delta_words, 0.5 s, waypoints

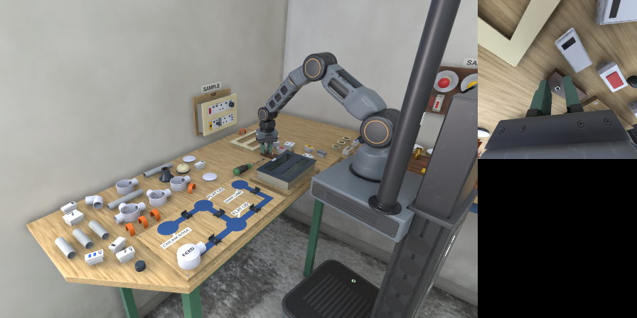R 134 597 1243, 0 100 0, 98 0 20, 25. Base. Camera 626, 0 46 89, 100 0 0

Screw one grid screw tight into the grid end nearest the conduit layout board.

R down 1 close 25 B500500500
